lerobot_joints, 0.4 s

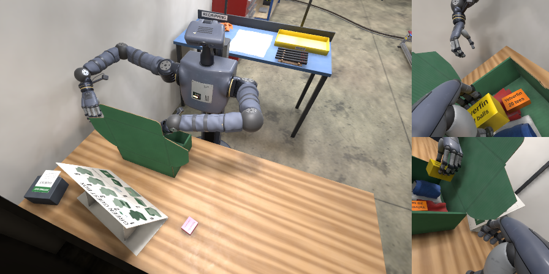R joints 65 102 -62 102 132 -58 -51, 431 -458 191, 15 14 -98, 72 66 20, 64, tips 15 8 124, 21 86 125, 4 86 125, -13 87 122, -28 89 109. L joints 107 18 -104 100 119 -33 -18, 441 -125 172, -1 -17 -99, -2 99 -17, 41, tips 15 -18 125, 21 -75 126, 4 -74 125, -12 -74 122, -28 -74 109. Torso joints 612. Base. Camera 970 329 962, -61 -21 -76, -35 93 2
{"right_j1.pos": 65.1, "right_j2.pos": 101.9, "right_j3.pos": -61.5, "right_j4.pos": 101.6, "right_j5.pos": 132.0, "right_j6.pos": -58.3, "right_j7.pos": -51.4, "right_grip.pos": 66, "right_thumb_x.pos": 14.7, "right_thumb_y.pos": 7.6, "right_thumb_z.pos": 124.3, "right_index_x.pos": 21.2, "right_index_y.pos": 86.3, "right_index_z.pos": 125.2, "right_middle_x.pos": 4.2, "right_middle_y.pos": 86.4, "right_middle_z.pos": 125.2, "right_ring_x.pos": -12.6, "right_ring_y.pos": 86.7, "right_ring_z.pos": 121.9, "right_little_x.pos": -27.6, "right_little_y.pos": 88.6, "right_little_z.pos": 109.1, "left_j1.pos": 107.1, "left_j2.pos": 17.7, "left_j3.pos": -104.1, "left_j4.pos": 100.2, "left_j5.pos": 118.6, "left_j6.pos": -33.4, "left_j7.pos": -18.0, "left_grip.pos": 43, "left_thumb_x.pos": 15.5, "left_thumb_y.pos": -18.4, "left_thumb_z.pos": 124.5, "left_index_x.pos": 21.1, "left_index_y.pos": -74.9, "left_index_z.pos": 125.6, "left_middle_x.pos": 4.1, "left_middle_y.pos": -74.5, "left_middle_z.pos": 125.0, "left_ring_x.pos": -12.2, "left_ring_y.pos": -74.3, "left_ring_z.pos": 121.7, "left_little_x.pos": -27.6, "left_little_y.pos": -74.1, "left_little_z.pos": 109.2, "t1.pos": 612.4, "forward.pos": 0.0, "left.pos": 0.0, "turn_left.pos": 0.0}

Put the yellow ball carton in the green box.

{"right_j1.pos": 65.1, "right_j2.pos": 102.0, "right_j3.pos": -61.5, "right_j4.pos": 101.7, "right_j5.pos": 132.0, "right_j6.pos": -58.2, "right_j7.pos": -51.4, "right_grip.pos": 66, "right_thumb_x.pos": 14.6, "right_thumb_y.pos": 7.7, "right_thumb_z.pos": 124.3, "right_index_x.pos": 21.1, "right_index_y.pos": 86.6, "right_index_z.pos": 125.2, "right_middle_x.pos": 4.3, "right_middle_y.pos": 86.6, "right_middle_z.pos": 125.2, "right_ring_x.pos": -12.6, "right_ring_y.pos": 87.2, "right_ring_z.pos": 121.9, "right_little_x.pos": -27.6, "right_little_y.pos": 88.7, "right_little_z.pos": 109.1, "left_j1.pos": 105.0, "left_j2.pos": 8.9, "left_j3.pos": -102.7, "left_j4.pos": 91.3, "left_j5.pos": 119.6, "left_j6.pos": -34.1, "left_j7.pos": -19.5, "left_grip.pos": 28, "left_thumb_x.pos": 15.8, "left_thumb_y.pos": -36.3, "left_thumb_z.pos": 121.2, "left_index_x.pos": 21.0, "left_index_y.pos": -66.4, "left_index_z.pos": 124.3, "left_middle_x.pos": 4.3, "left_middle_y.pos": -69.4, "left_middle_z.pos": 123.8, "left_ring_x.pos": -12.6, "left_ring_y.pos": -72.2, "left_ring_z.pos": 120.7, "left_little_x.pos": -27.1, "left_little_y.pos": -72.5, "left_little_z.pos": 109.2, "t1.pos": 612.7, "forward.pos": 0.2, "left.pos": 0.0, "turn_left.pos": 0.0}
